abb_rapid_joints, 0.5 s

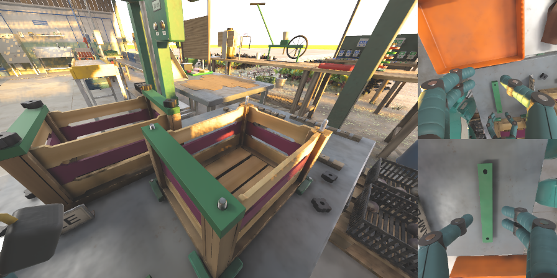R joints 93 23 -87 116 -103 80 120, 267 46 102, 0 0 -100, -99 11 0, 45, tips 0 -32 145, 12 30 146, -12 31 146. L joints 101 106 -87 138 -78 78 31, 298 329 252, 0 0 -100, 93 -36 0, 39, tips 0 29 145, 12 -27 146, -12 -28 147. Torso joints 471. Base. Head -46 34. Camera 169 -64 300, 58 -59 -56, -72 -70 0
T_ROB_R: MoveAbsJ [92.7,22.6,-87.2,116.2,-103.0,79.7,120.4], vmax, fine, tool0;
T_ROB_R: g_MoveTo 45.2;
T_ROB_R: Set_thumb [0.0,-31.7,145.3];
T_ROB_R: Set_index [11.5,30.3,146.4];
T_ROB_R: Set_middle [-11.5,30.8,146.3];
T_ROB_L: MoveAbsJ [100.6,106.2,-87.1,138.4,-77.8,78.4,30.5], vmax, fine, tool0;
T_ROB_L: g_MoveTo 39.4;
T_ROB_L: Set_thumb [0.0,29.0,145.1];
T_ROB_L: Set_index [11.5,-27.5,146.2];
T_ROB_L: Set_middle [-11.5,-27.6,146.8];
Set_torso [471.0];
Set_base [0.0,0.0,0.0];
Set_head [-45.9,34.2];

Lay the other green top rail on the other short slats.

T_ROB_R: MoveAbsJ [90.3,21.8,-89.5,114.6,-106.3,78.0,119.9], vmax, fine, tool0;
T_ROB_R: Set_thumb [0.0,-31.7,144.8];
T_ROB_R: Set_index [11.5,31.2,146.4];
T_ROB_R: Set_middle [-11.5,31.0,146.2];
T_ROB_L: MoveAbsJ [100.7,106.2,-87.0,138.4,-77.8,78.4,30.5], vmax, fine, tool0;
T_ROB_L: g_MoveTo 39.6;
T_ROB_L: Set_thumb [0.0,29.1,145.1];
T_ROB_L: Set_index [11.5,-27.6,146.2];
T_ROB_L: Set_middle [-11.5,-27.7,146.7];
Set_base [0.0,-0.1,0.0];
Set_head [-45.8,34.3];
